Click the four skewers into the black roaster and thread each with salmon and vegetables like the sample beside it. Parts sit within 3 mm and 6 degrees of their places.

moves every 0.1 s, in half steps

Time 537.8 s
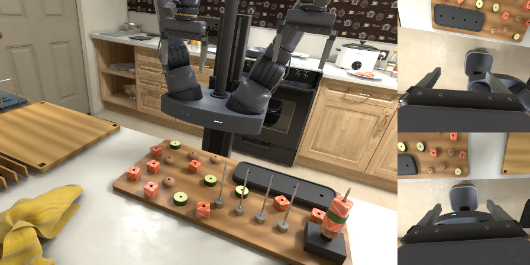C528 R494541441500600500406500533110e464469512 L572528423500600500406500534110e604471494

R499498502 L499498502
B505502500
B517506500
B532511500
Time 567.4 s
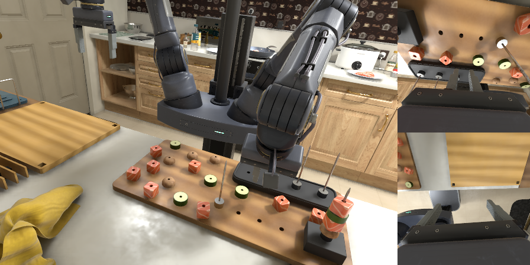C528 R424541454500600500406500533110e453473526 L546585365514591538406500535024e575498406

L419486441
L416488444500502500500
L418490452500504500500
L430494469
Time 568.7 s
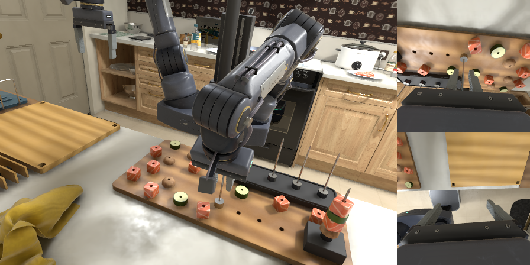C528 R424541454500600500406500533110e453473526 L524586361516591537408500539024e558509401

L504510501
L504522501
L504532501
L502536499
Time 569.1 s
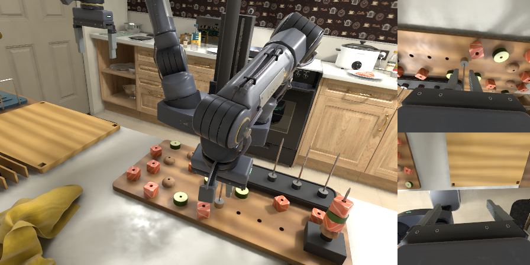C528 R424541454500600500406500533110e453473527 L524592361516591537408500539024e558511400

L501530502
L501518502
hold
hold
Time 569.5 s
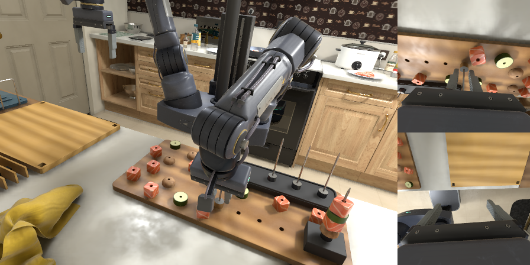C528 R424541454500600500406500533110e453473527 L524595361516591537408500539024e557513399

L501498502500500500476
hold
hold
hold
hold
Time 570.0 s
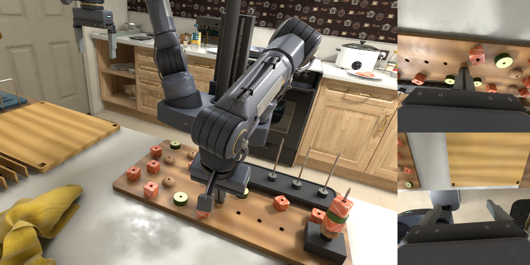C528 R424541454500600500406500533110e453473527 L524595361516591538408500539003e557513399

hold
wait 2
L502482501
L502464501
L504450505
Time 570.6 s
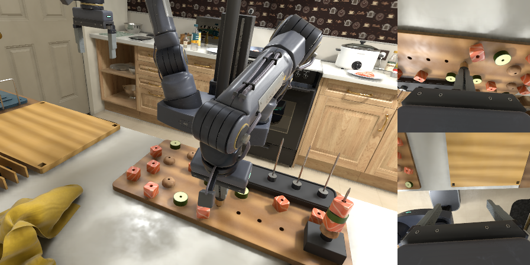C528 R424541454500600500406500533110e453473527 L524592361516591537408500539003e558511399

L510448512
L529458533
L552474560
L567486576501500502500
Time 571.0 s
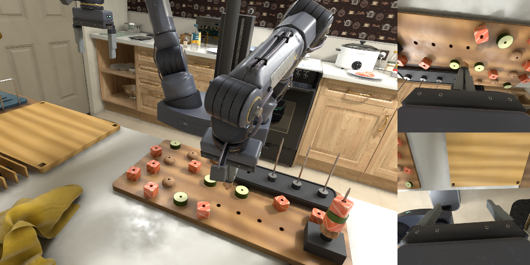C528 R424541454500600500406500533110e453473527 L528584366516591537408500539003e564501405

L571494583e570438545
L562504581e561452542
L555512577
L538514555
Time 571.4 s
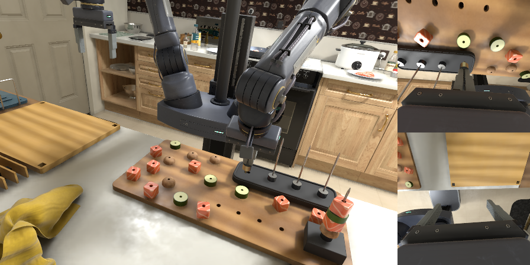C528 R424541454500600500406500533110e453473526 L544584385515592537408499539003e577489415

L521512535
L510506518
hold
hold
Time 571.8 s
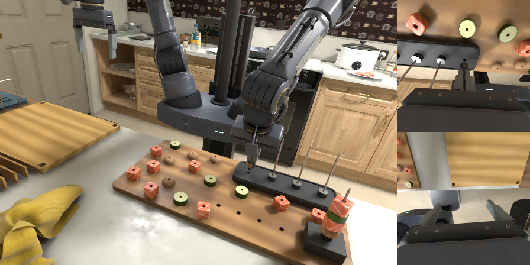C528 R424541454500600500406500533110e452473526 L546586390515591538408499539003e579487417

hold
L500506500
L500512500
L501514502
L501512502
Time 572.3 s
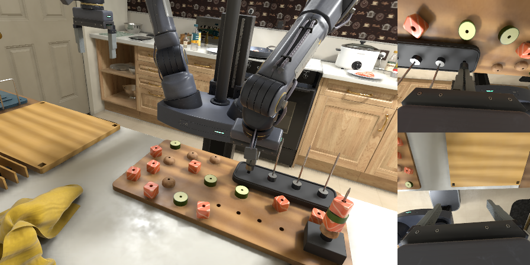C528 R424541454500600500406500533110e452473526 L546588390515591538408499539003e579488415

L501508502
hold
hold
hold
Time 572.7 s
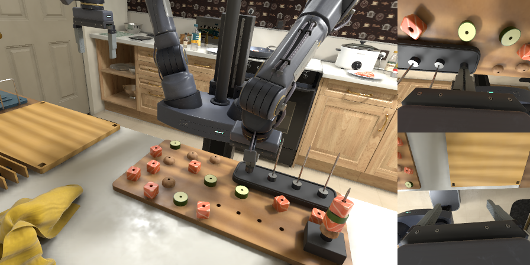C528 R424541454500600500406500533110e453473526 L546590390515591538408499539003e579489415

L501508502
L501518502
L502522501
L502522501
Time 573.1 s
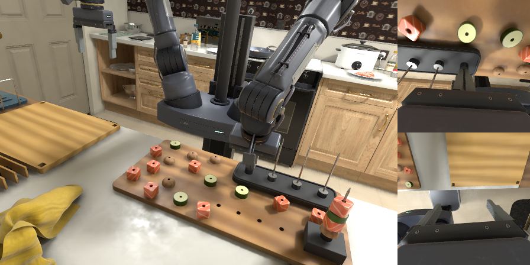C528 R424541454500600500406500533110e453473526 L546591390516591538408500539003e578490414

L502524501498500501500
hold
hold
L502512501
L502504501
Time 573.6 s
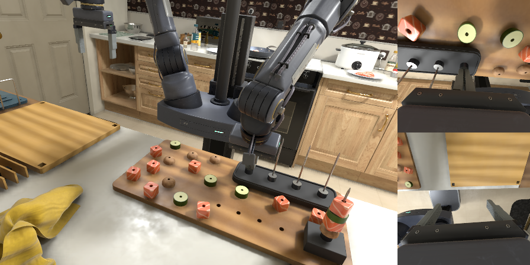C528 R424542454500600500406500533110e453473526 L546591390516591538408500539003e578490414

L502500501
L502496501
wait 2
L501498502
L501500502498500501521
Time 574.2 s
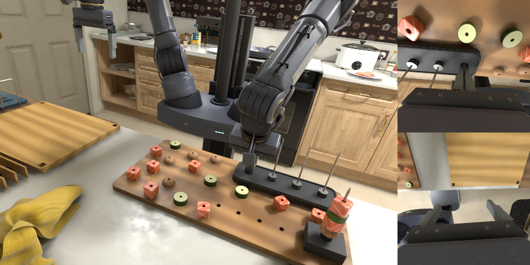C528 R424541454500600500406500533110e452473526 L546591390516591538408500539003e578489414

hold
hold
hold
hold
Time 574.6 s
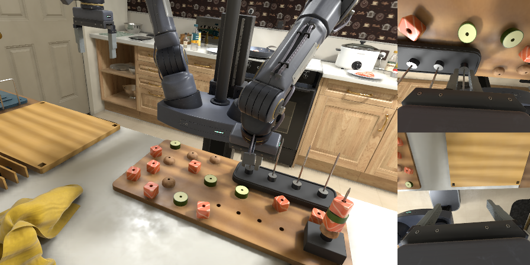C528 R424541454500600500406500533110e453473526 L546591390516591537408500539024e578489414

hold
L502498501500500500500
L502498501
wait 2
L492494488
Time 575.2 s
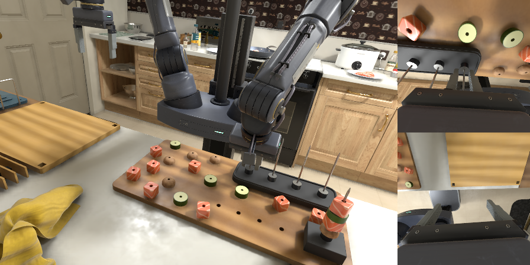C528 R424541454500600500406500533110e453473526 L546591390516591537408500539024e578489414

L480486475
L456480478
L435476493500500500519
L423480528
